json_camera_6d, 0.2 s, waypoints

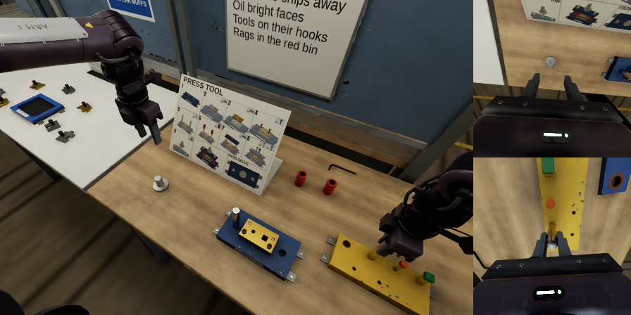R 366 223 558, 0 66 75, -50 65 -57, 19. L -251 -61 647, 0 66 75, 86 38 -33, 49. Base. Camera 667, 0 -66 -75
{"right": {"position": [0.366, 0.223, 0.558], "rotation": [0.864, 0.377, -0.334, -0.504, 0.648, -0.572], "gripper": 0.019}, "left": {"position": [-0.251, -0.061, 0.647], "rotation": [0.505, -0.647, 0.571, 0.863, 0.378, -0.335], "gripper": 0.049}, "base": [0.000, 0.000, 0.000]}

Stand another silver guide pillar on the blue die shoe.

{"right": {"position": [0.356, 0.183, 0.513], "rotation": [0.862, 0.381, -0.333, -0.506, 0.649, -0.568], "gripper": 0.000}, "left": {"position": [-0.251, -0.061, 0.648], "rotation": [0.503, -0.645, 0.575, 0.864, 0.378, -0.331], "gripper": 0.049}, "base": [0.000, 0.000, 0.000]}
